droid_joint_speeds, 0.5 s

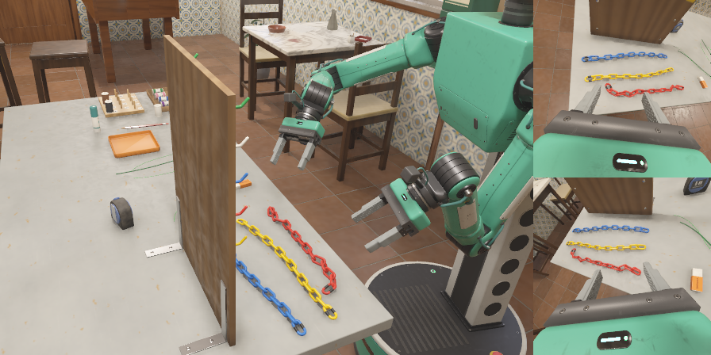R joints 56 33 -67 111 -134 55 35, 616 3 146, 50 58 -64, 66 -73 -15, 77. L joints 10 -9 23 135 14 -98 164, 528 316 145, 76 -11 -65, -2 -99 14, 77. Torso joints 634. Base. Camera 900 1013 713, -19 -84 -51, -98 20 4

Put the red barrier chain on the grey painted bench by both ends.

[0.00, 0.00, 0.00, 0.00, 0.00, 0.00, 0.00, 0.30, 0.00, 0.00, 0.00, 0.01, 0.00, -0.01, 0.00, 0.30, 0.000, 0.000, 0.000, 0.000]
